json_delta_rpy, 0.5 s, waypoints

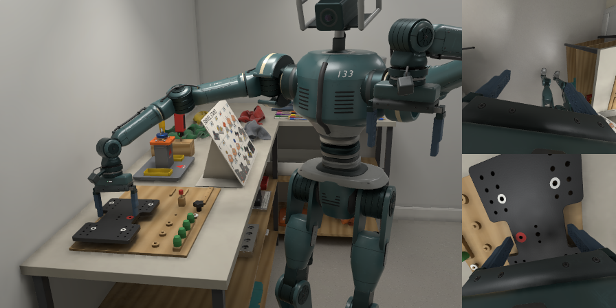R 529 -513 57, 9 12 -99, 42 -90 -7, 110. L 476 325 392, 0 0 -100, 0 -100 0, 110. Base. Camera 1353 554 673, -76 -56 -32, -58 81 -4

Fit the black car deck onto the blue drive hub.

{"right": {"position": {"x": -2.2, "y": 5.9, "z": -2.5}, "rotation": {"roll": -2.1, "pitch": -1.2, "yaw": 0.0}}, "left": {"position": {"x": -0.1, "y": 0.1, "z": -0.2}}, "base": {"forward": -0.3, "left": -0.2, "turn_left": 0.0}}
